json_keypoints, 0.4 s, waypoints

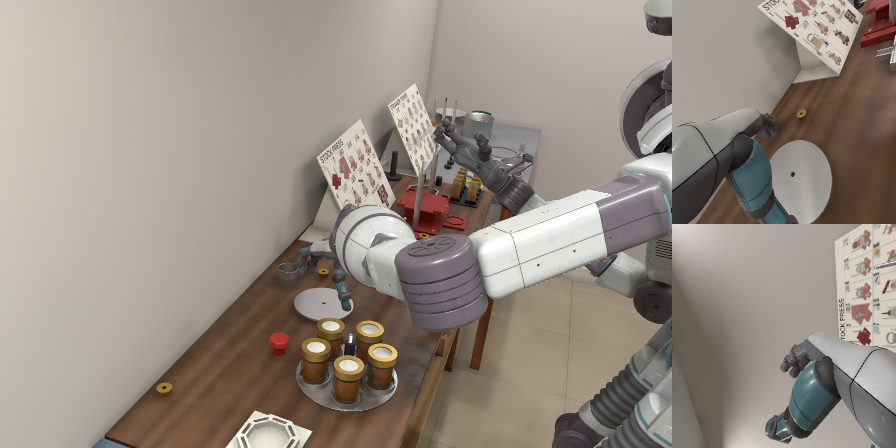R 497 -284 388, 24 66 71, 94 -35 1, 80, tips 21 7 153, 33 108 155, 9 108 155. L 715 61 56, 4 3 -100, -79 61 -1, 119, tips 20 31 141, 30 -147 143, 6 -148 143. Base. Camera 307 1305 862, 27 -86 -43, -94 -33 7
{"right": {"points": [468.2, -363.2, 302.6, 450.3, -266.0, 387.2, 544.3, -301.3, 388.0], "thumb": [21.4, 7.4, 153.5], "index": [33.5, 108.2, 154.8], "middle": [9.2, 108.3, 154.6]}, "left": {"points": [710.7, 57.7, 175.6, 660.0, 103.5, 54.9, 770.1, 18.6, 56.5], "thumb": [20.5, 30.7, 141.4], "index": [29.8, -147.2, 142.5], "middle": [5.8, -147.8, 143.5]}, "base": [0.0, 0.0, 0.000]}

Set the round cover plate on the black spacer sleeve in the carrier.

{"right": {"points": [467.6, -362.7, 303.5, 449.6, -265.4, 387.9, 543.5, -300.7, 389.0], "thumb": [20.9, 7.2, 153.5], "index": [33.9, 107.7, 154.5], "middle": [9.1, 108.8, 154.5]}, "left": {"points": [710.4, 59.0, 154.7, 661.5, 104.0, 33.0, 771.5, 19.1, 36.7], "thumb": [21.6, 31.5, 140.9], "index": [30.1, -147.0, 142.5], "middle": [5.8, -147.7, 143.7]}, "base": [0.1, 0.1, 0.000]}
